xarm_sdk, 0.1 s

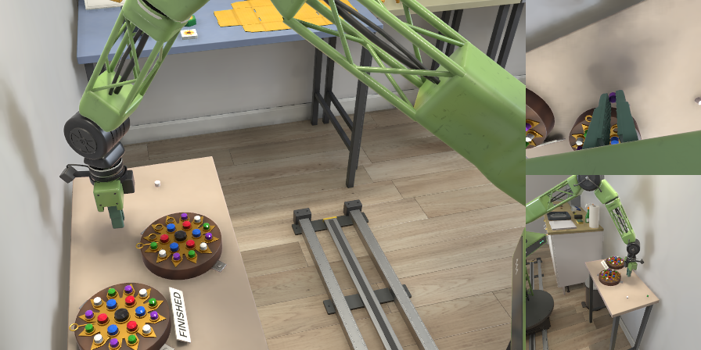R 932 -2 40, 0 0 -100, 48 -87 0, 11. Camera 370 680 839, 27 -73 -63, -94 -34 0
arm.set_servo_cartesian([931.9, -1.7, 40.4, 179.8, -0.1, 29.0])
arm.set_gripper_position(89)

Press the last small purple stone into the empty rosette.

arm.set_servo_cartesian([886.7, -0.1, 50.4, 179.9, 0.2, 29.0])
arm.set_gripper_position(2)
